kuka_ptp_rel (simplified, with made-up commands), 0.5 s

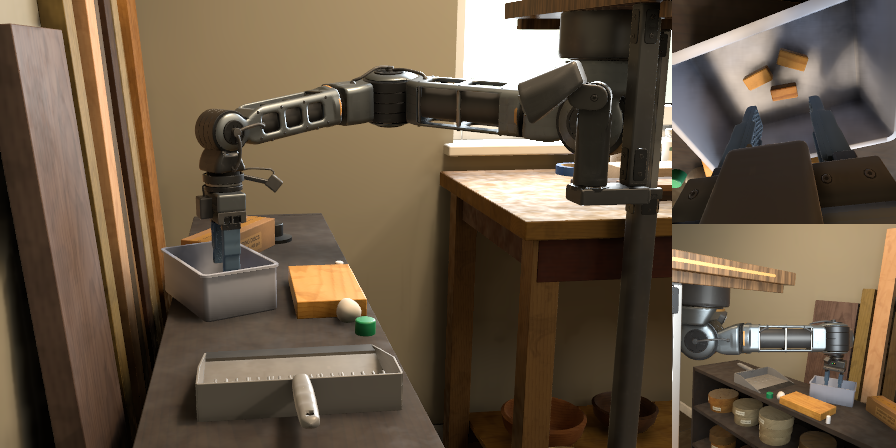R joints 48 94 -98 82 -85 82 -163, 923 -107 71, 0 1 -100, 29 -96 -1, 52. Torso joints 271. Camera 893 1190 422, -12 -97 -22, -99 12 0

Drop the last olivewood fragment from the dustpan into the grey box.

PTP_REL {A1 3.43, A2 6.65, A3 5.44, A4 3.80, A5 5.74, A6 5.55, A7 0.71}
